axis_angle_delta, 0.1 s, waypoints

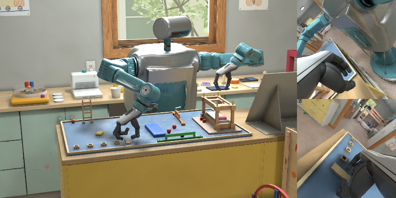R 610 -419 13, 0 0 -100, -21 -98 -1, 17, tips 17 24 107, 17 69 108, 6 43 74. L 338 224 121, 0 0 -100, 23 97 0, 22, tips 15 -28 124, 23 -65 125, 6 -65 125. Base. Camera 2159 -974 591, -89 38 -24, 39 92 -1

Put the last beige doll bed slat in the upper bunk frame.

right position: 0.0 0.0 -0.5; rotation: -0.40 -0.11 0.91 0.3; gripper: 1.7; thumb: 0.0 0.0 0.0; index: 0.0 -0.1 0.0; middle: 0.0 0.0 -0.1
left position: 0.0 0.0 0.0; gripper: 2.2; thumb: 0.0 0.0 0.0; index: 0.0 0.1 0.1; middle: 0.0 0.0 0.0
base: 0.0 0.0 0.0
